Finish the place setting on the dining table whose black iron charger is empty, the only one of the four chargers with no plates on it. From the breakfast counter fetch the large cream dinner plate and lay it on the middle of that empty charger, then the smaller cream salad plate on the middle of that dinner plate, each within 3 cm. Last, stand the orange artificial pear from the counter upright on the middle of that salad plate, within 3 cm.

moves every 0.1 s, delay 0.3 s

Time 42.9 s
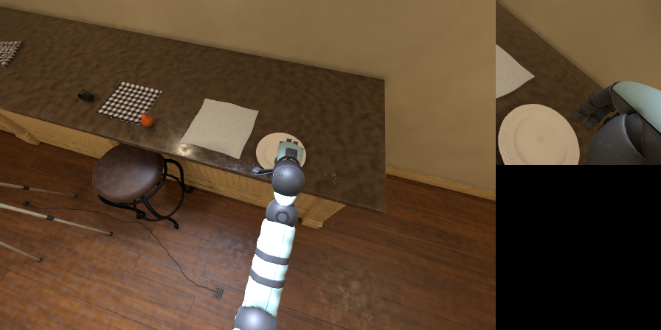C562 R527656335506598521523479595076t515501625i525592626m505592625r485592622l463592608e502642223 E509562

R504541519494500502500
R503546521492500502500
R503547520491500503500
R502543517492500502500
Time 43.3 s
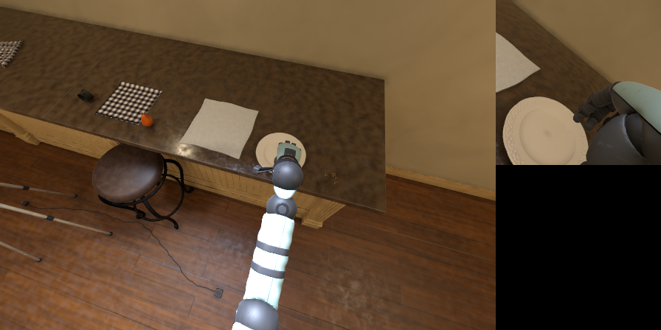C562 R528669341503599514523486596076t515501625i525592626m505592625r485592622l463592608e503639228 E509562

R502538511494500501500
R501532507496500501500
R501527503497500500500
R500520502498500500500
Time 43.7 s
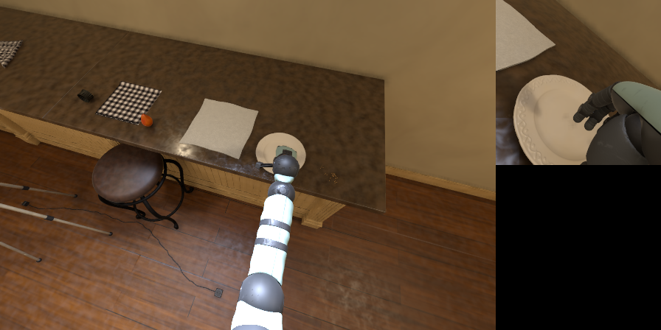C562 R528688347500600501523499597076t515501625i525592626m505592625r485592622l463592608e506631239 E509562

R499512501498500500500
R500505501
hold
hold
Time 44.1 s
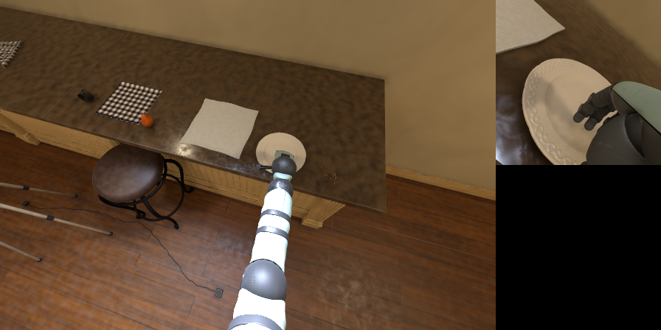C562 R529697348500600497523503597076t515501625i525592626m505592625r485592622l463592608e506627244 E509562

hold
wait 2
R500504500
R500509500
R500509500
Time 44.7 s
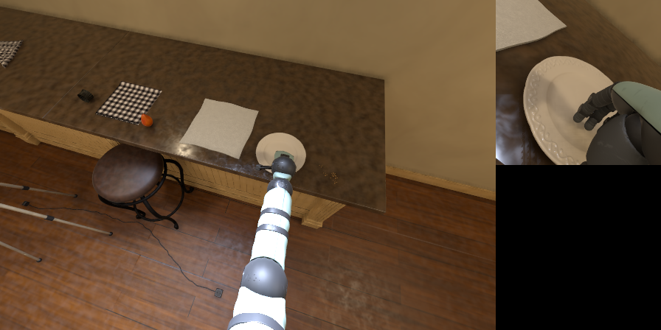C562 R529697348500600497523503597076t515501625i525592626m505592625r485592622l463592608e506627244 E509562

R500507500
R500508500
R500508499
R499505498
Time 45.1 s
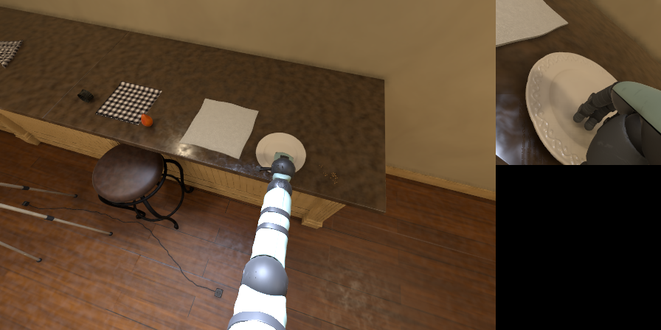C562 R529701348500600497523503597076t515501625i525592626m505592625r485592622l463592608e507626246 E509562

R498505494500500501500
R498505492m500502501
R497505490
R496505487
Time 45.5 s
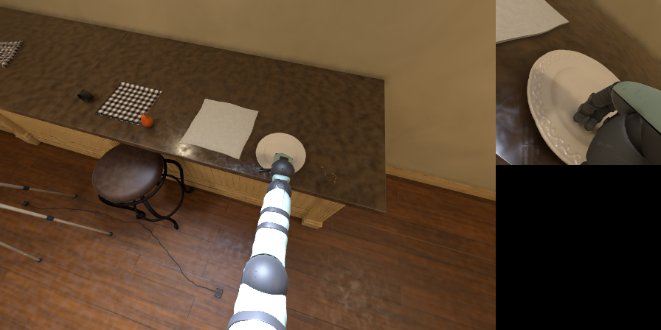C562 R529702348500600498523502597076t515501625i525592626m505592625r485592622l463592608e507626245 E509562

R495505484
R493505480m500495501
R492505475m500494500
R491505470i500497500m500493500
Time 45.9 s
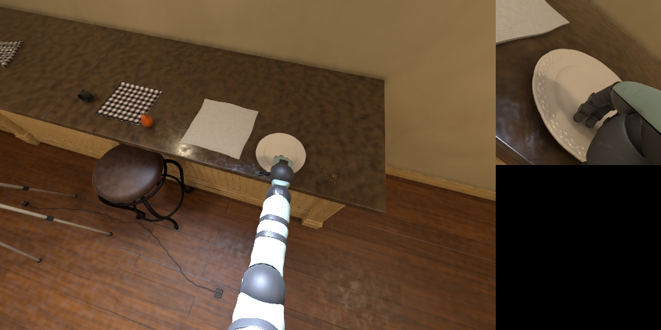C562 R528702345500600499523501597079t515501625i525593626m505596625r485592622l463592608e506630241 E509562

R490505467i500497500
R490505468i500497500m500494500
R491504472i500497500m500494500
R493504478
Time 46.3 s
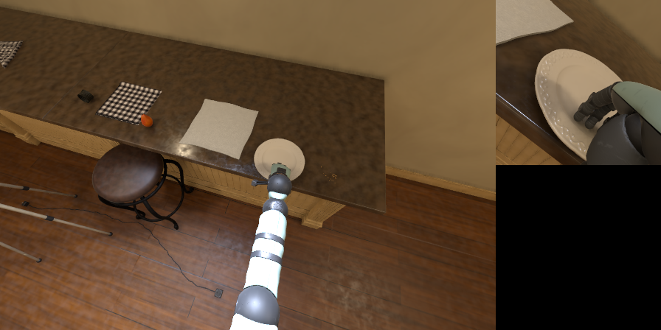C562 R524702334500600499523501597078t515501625i525593625m505594625r485592622l463592608e502640227 E509562

R495504483i500498500
R497503490
hold
Rm500496501
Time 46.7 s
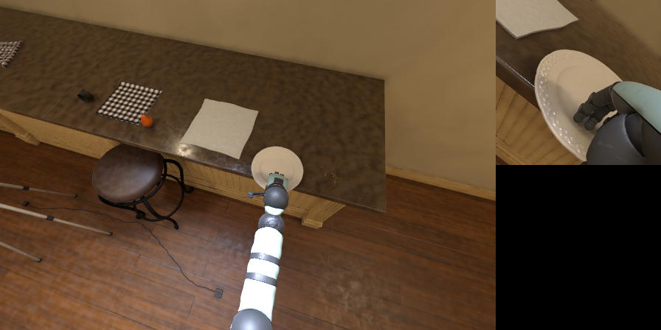C562 R521702325499600499523501597076t515501625i525592625m505592625r485592622l463592608e499644218 E509562

hold
R499503497m500497501
R499500496i500500501
R499495495t500501500
R499486495499502501500
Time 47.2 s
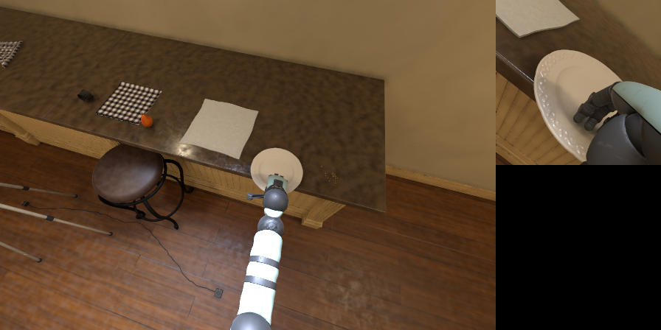C562 R521702324499600499523501597075t515501625i525591625m505591625r485592622l463592608e499645217 E509562

R499479496501506503500m500498500r500498500l501496501
R500481495504515509500t500504500i500498500m500498500r500495500
R502486492507524514500t500506500i500497499m500497499r501494500l501496501
R503491490509532519500t500508500i499494499m500495499r500495500l501494500
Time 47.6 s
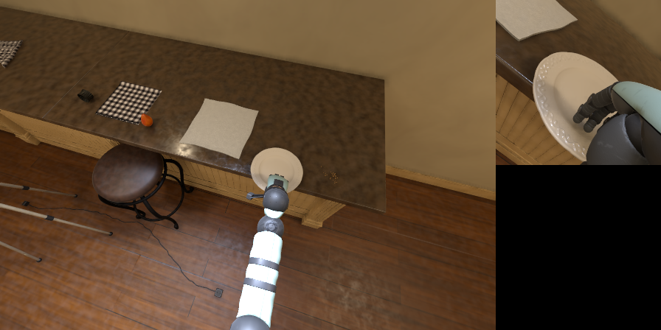C562 R521697323498600498526502597073t515502625i525591626m505589626r485592622l463591608e499645216 E509562

R503494489511536523500t500505500i499492500m500494500r501494500l501493500
R503495488512537525500t500506500i499490500m500492500r501492500l502492500
R502496488512538525500t500507500i499489500m500490500r501491500
R501499490512537525500t500510500i499489500m500489500r501490500l501495500
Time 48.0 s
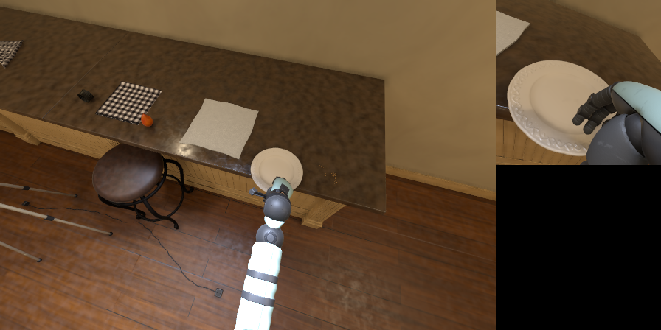C562 R521691319473594519567504574060t515509625i524585625m505583625r486585622l465582609e497648207 E509562

R500502492512535526500t500510500i500495500m500495500r500495500l501496500
R500506493510534526500t500505500i500495500m500496500r500495500l501496500
R500509496509534526500t501509498i499493499m500496499r500496500l501495500
R498511498509534526500t500500499i500499500m500499500r500499500l500499500
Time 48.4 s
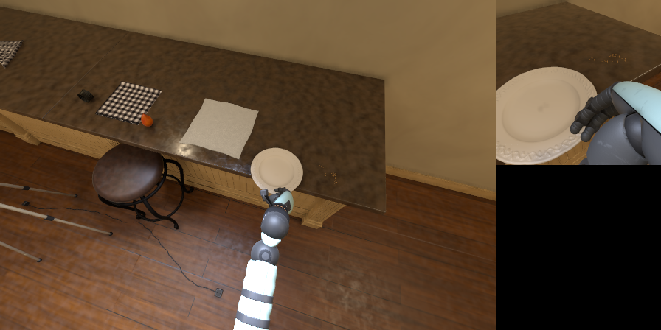C562 R521690316460573555591527530037t515520625i523572626m505572625r487573622l466575609e494650198 E509562

R498512498510533525500t499500500i500499500r500499500l500498500
R498512497510532524500t500511498i500495499m500497499
R498512498509532524500t500499501i500501500m500499500
R497512500510532524500t500501500i500501500m500499500
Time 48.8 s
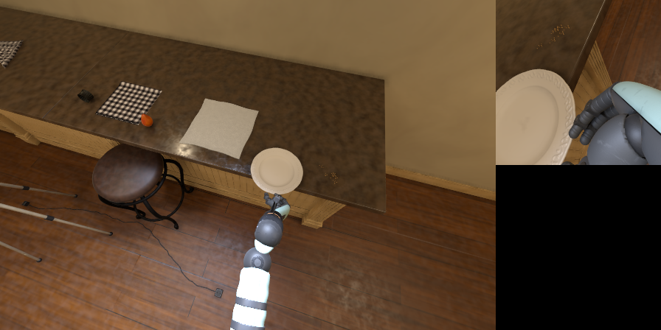C562 R521693316472549583579560491031t515523624i522569625m505570625r487571622l467572609e493651194 E509562

R496511500510532524500t500495501i500504501m500501501
R496510499510531523500
R497509501509528521500i500501500m500501500
R498507501507521515500
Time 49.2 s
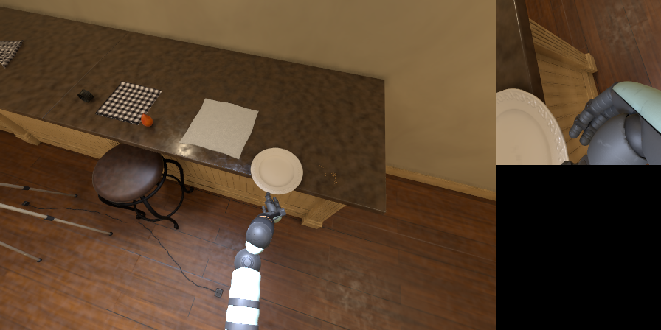C562 R521698315502530595541587472027t515526624i522568625m505568625r487570622l467571609e491651195 E509562

R499504501505514509500
R499502500502507505500
hold
hold
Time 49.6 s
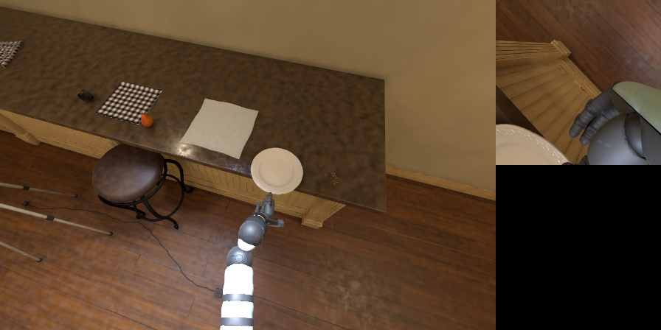C562 R521701316528522593510596474030t515525624i522569625m505569625r487570622l467571609e491651197 E509562

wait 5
R500500503
R502501507
R504501514501499499500
R506502518r500499500l500499500
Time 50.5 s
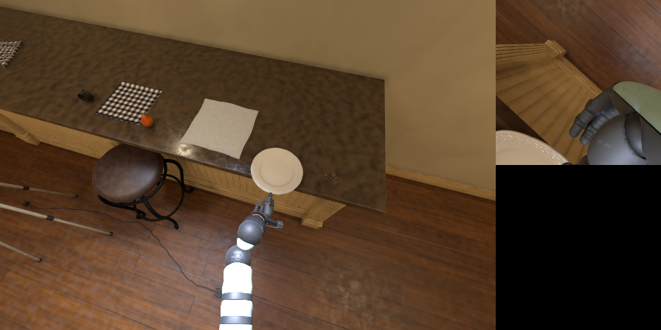C562 R521701316529523593508596474030t515525624i522569625m505569625r487570622l467571609e491651197 E509562

R506502521501499499500t500504500i500498500m500499500
R506503521500499499500t500501500i500499500r500498500l500499500
R506504519t500501500r500497500l501497500
R505503517500500499500t501509498i500495499m500497499r500497500
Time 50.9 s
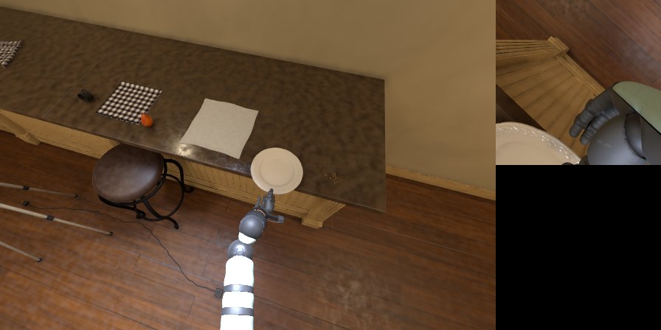C562 R523701322529521593510596475030t515525624i522569625m505569625r487569622l467570609e491649205 E509562

R504503512t500501500i500499500m500499500r500499500l500499500
R502502507499499499500t500501500i500499500r500499500l500499500
R501501503t500510498i500495499m500497500
R500500501500500500500t500499500i500500501m500499500
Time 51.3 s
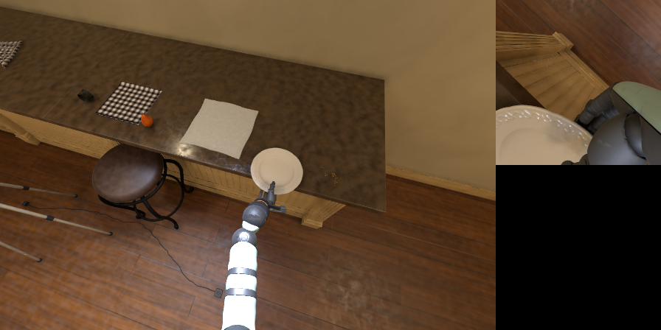C562 R525703330528521594511596475024t515528624i522567625m505568625r487567622l468568609e492647212 E509562

Rt500501500i500499500r500498500l500498500
Rt499496501i500502500m500499500
Rt500501501i500501500m500496500r500495500l501495500
Rr500495500l501495500
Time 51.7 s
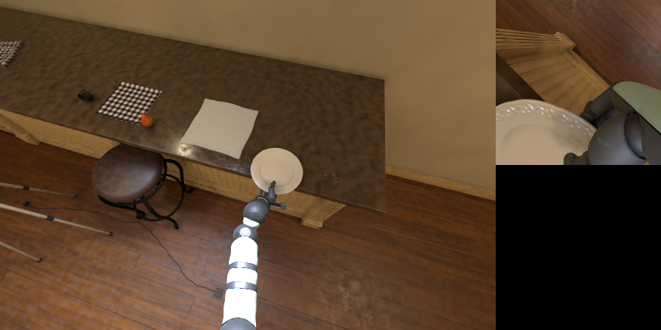C562 R525703332528521594512596475015t516535623i522564625m505565625r488566622l468567609e493646214 E509562

Rt500503500m500496500r500495500l501495500
Rt500504500m500498500r500495500l501494500
Rm500501500r500495500l501494500
Rt500503500m500501500r500495500l501494500
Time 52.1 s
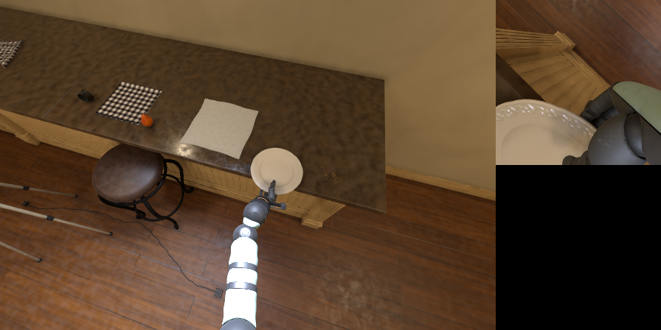C562 R525703332528521594512596475017t515533624i522566625m505563625r488560622l469562609e493646214 E509562

Rt500503500r500494500l501495500
Rt500503500r500500499
Rt500503500
Rt500504500
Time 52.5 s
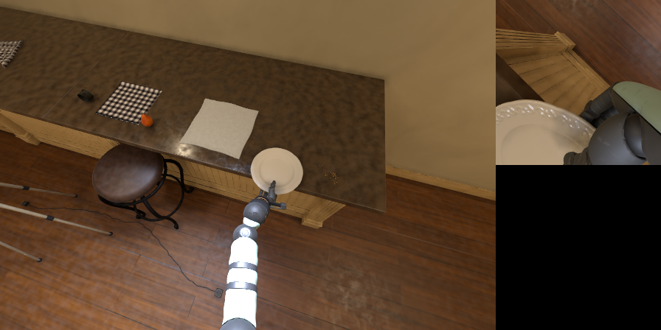C562 R525703332528521594512596475013t515536624i522566625m505563625r488556622l470555610e493646214 E509562

hold
Rt500502499i500497499m500499499r500502500l498508500
Rt502516493i499489497m500494498r500500499l499507500
Rt504529484i499482494m500490496r500497499
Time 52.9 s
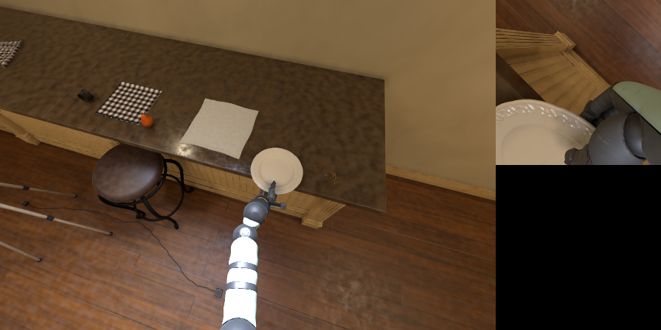C562 R525703332528521594512596475009t515541624i522566625m505563625r488557622l471552610e493646214 E509562

Rt506536477i498477491m500487495r500495498
R500500500
hold
hold
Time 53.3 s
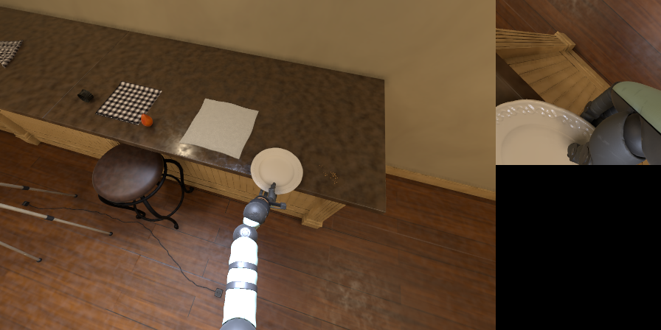C562 R525703332528521594512596475000t516547622i522563625m505561625r488556621l469559610e493646214 E509562

R500496500
R500491500501499501500
R500484501502498502500
R500478499502498502500
R499471495502498502500
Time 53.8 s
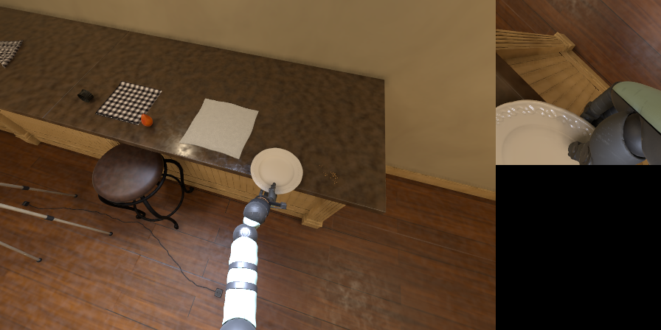C562 R525702332527521594511596475000t515547622i522562625m505561625r488556621l469559610e493646214 E509562

R499468490503498502500
R497465484505497502500
R495462478505497501500
R495461474505497500500
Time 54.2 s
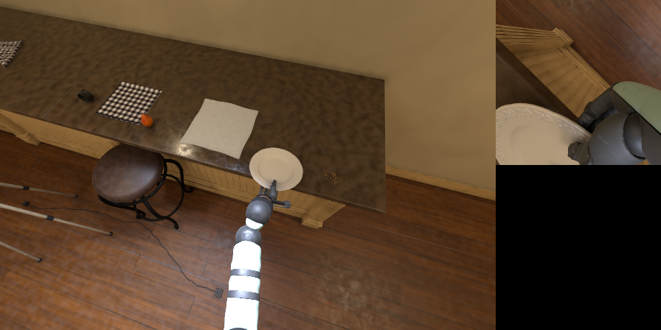C562 R525692330524521595509597476000t515547622i522562625m505561625r488556621l469559610e493648210 E509562

R495460474505497500500
R495460473505497500500
R494460474505496499500
R494462475505497499500
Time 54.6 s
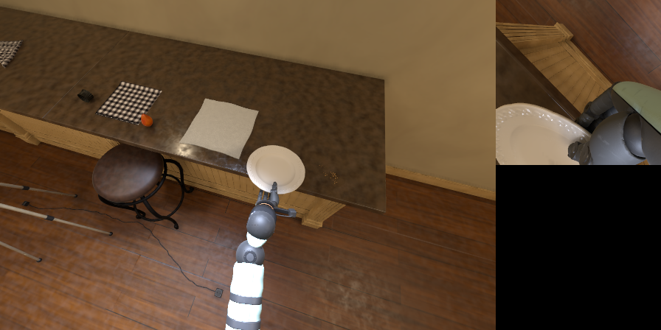C562 R523675320519516597508598482000t515547622i522562625m505561625r488556621l469559610e492650198 E509562

R495465477504497499500
R496473483503498498500
R498483489503499499500
R498491496
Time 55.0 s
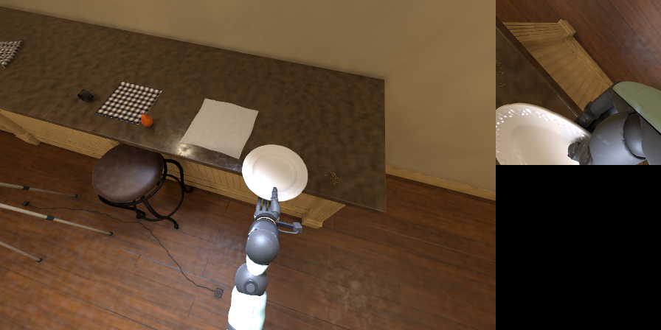C562 R520657306514511598509599488000t515547622i522562625m505561625r488556621l469559610e491652185 E509562

R500497499
hold
hold
hold
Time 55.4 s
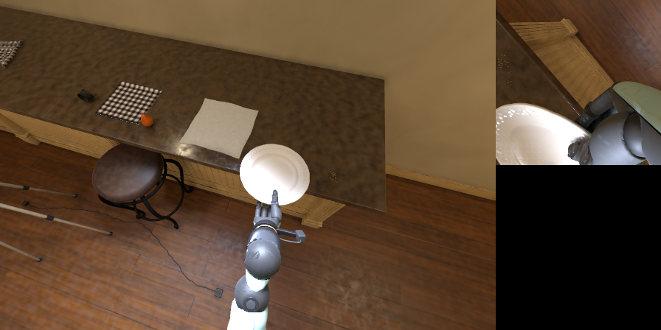C562 R519652303513509599510599489000t515547622i522562625m505561625r488556621l469559610e491652183 E509562

B499503503
B497507508
B495511515
B494516521
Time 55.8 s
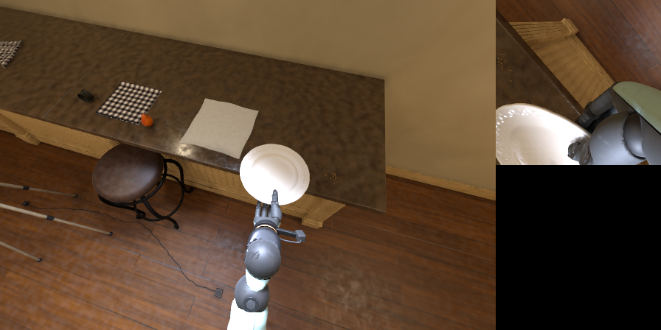C562 R519652303513509599510599489000t515547622i522562625m505561625r488556621l469559610e491652183 E509562

R499499501502500499500 B492520526
B490525531
R499500499501500500500 B488529537
R499499500 B486533542
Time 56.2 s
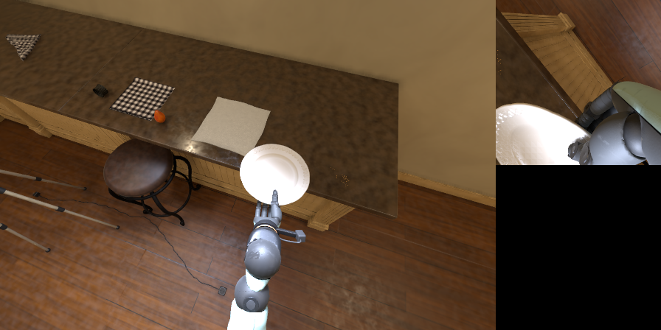C562 R519652304513508599511599490000t515547622i522562625m505561625r488556621l469559610e491652182 E509562

B484537547
B483540552
B481543557
B479547560
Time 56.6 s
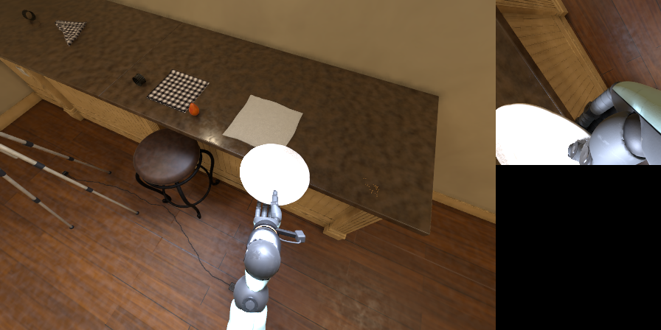C562 R519652303513509599511599490000t515547622i522562625m505561625r488556621l469559610e493652183 E509562

B477550564
B476552568
B475554572
B474557574
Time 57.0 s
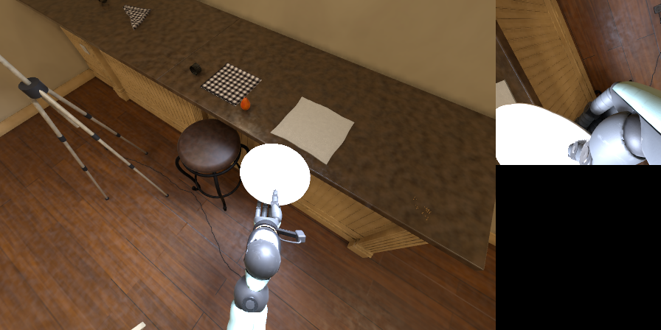C562 R519652304513509599511599490000t515547622i522562625m505561625r488556621l469559610e491652182 E509562

B473559577
B472561579
B471562581
B471562582
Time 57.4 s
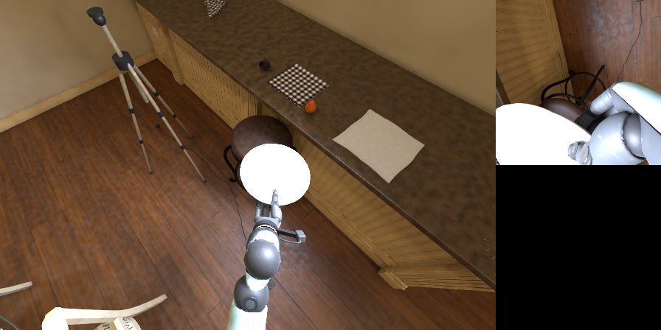C562 R519652304513509599511599490000t515547622i522562625m505561625r488556621l469559610e491652182 E509562

B471563582
B470563583
B470563583
B471563582
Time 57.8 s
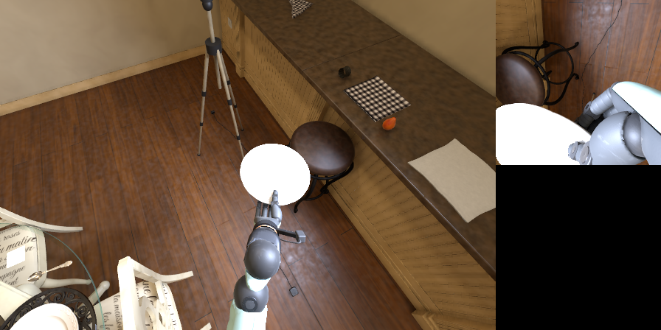C562 R519652304513509599511599490000t515547622i522562625m505561625r488556621l469559610e491652182 E509562

R499499500501499499500t507534478m500487494r500497499 B471563582
B471562581
B472560579
B473559577
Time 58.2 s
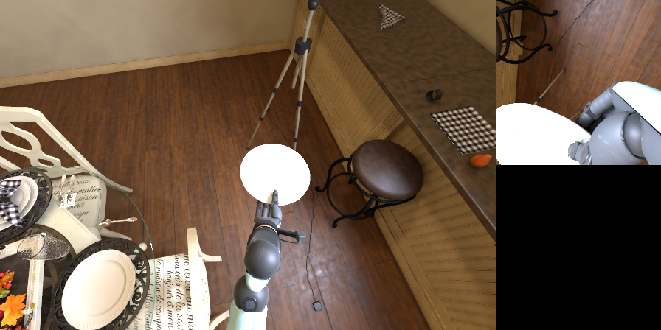C562 R519652304513508599511599490000t515547622i522562625m505561625r488556621l469559610e491652182 E509562

B474557575
B475555572
B476553568
B477550565
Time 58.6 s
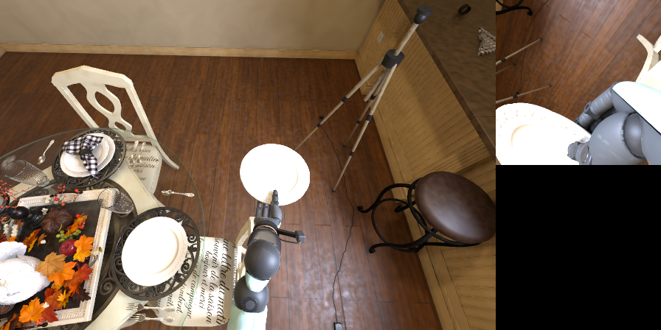C562 R519652303513509599512599490000t516547622i522562625m505561625r488556620l469559610e491652182 E509562

B479547561
B481544557
B482540552
R500499500500500500500 B484537548
